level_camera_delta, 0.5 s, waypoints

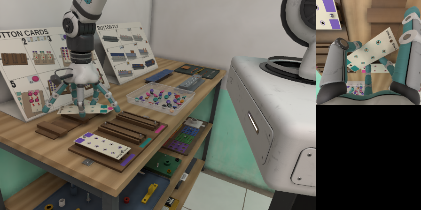R -211 331 676, 0 100 0, -17 0 99, 63, tips 0 -39 147, 105 -34 136, 24 32 147, -23 32 147, -105 -34 135. Base. Camera 393, 3 41 91, 100 -8 0

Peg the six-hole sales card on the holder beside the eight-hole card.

R541497481499433500484t500502499i500500500m499497499r500497499l500500500
